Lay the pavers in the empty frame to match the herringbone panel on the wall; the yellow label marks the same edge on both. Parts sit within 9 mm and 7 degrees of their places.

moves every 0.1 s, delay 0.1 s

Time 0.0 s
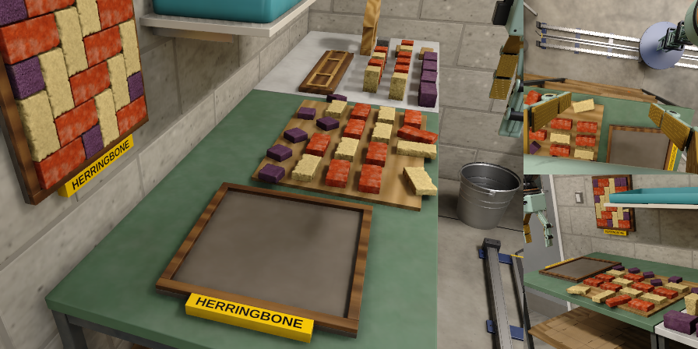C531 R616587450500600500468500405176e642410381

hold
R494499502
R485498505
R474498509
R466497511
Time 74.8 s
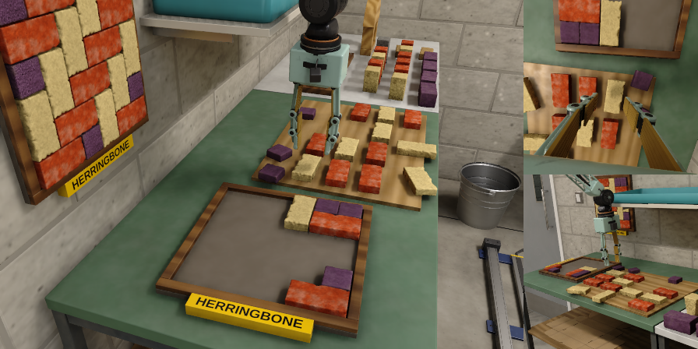C531 R533629504500600504406499535066e613469454

R499519515
R500512506
R500507501
R500503499
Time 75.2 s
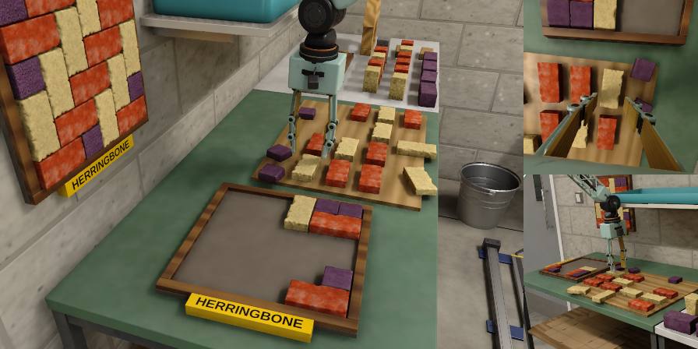C531 R533636511499600504406498535066e610474461

hold
hold
hold
R500506499
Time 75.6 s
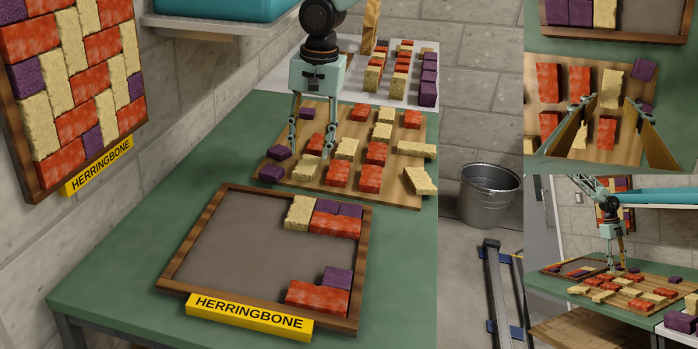C531 R533636510499600505406497535066e610474461

R500512498
R500515499
R500512500
R500507500
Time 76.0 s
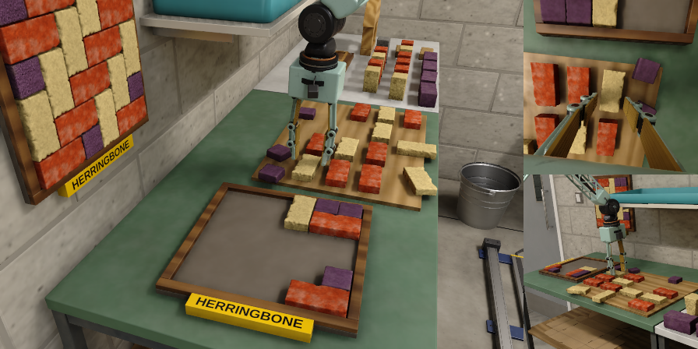C531 R533641510499600505406497535066e608476461

hold
hold
R500499500500500500474
hold
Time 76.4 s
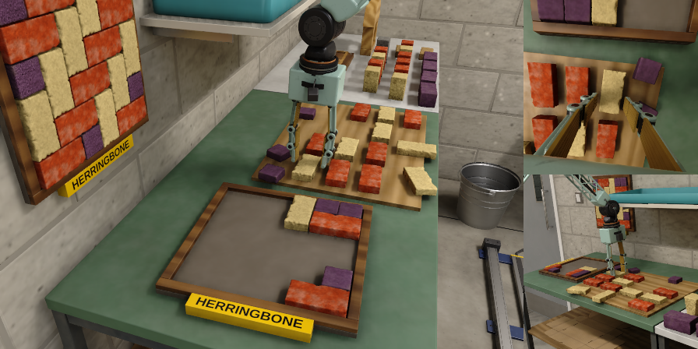C531 R533642510499600505406497535066e608477462

hold
hold
hold
hold
hold
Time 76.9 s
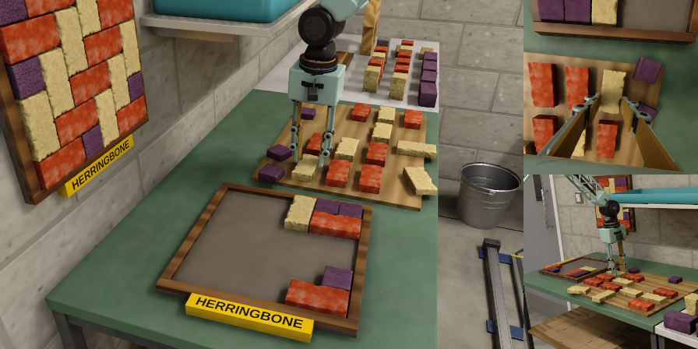C531 R533642510499600505406497535051e608477462

hold
R500497500
R500489500
R500480499
R500471491
R498467481
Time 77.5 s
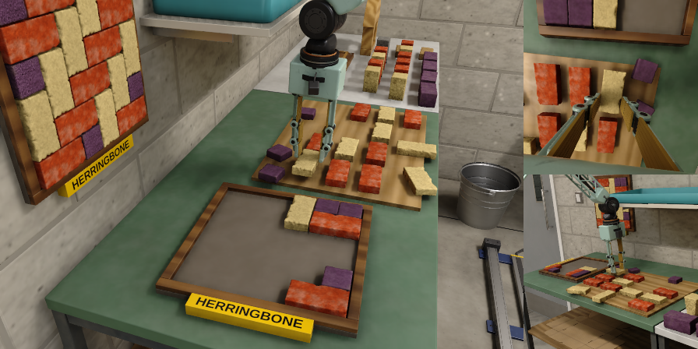C531 R533637509498600505406497535051e609474461

R497471465500499500500
R496480453
R496491446499498499500
R496496445
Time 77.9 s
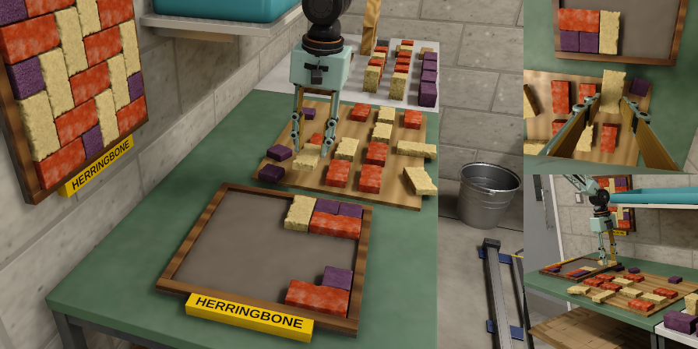C531 R532627494498600506406496534051e614466451

R495499445498498499500
R496500444
R496500444498499500500
R496500444498498500500
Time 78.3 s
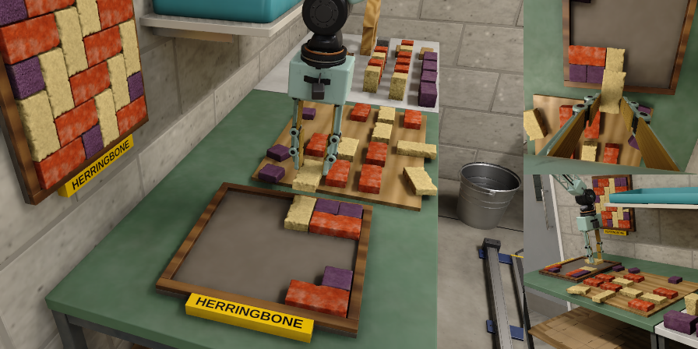C531 R530626472499600506405497532051e613463438

R495499445
R496500445
R496500444498499500500
R496500444498498500500
